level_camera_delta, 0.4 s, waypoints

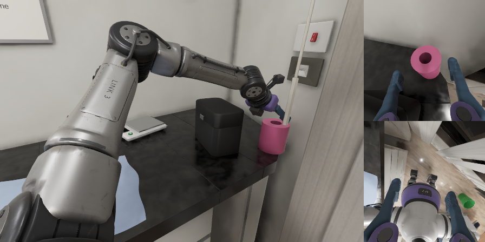R 245 41 139, 0 100 0, 54 0 -84, 100. L 310 233 622, 58 64 50, 65 0 -76, 100. Camera 387, 0 38 92, 100 0 0

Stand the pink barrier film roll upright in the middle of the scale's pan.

R500500500 L530580522500500500500
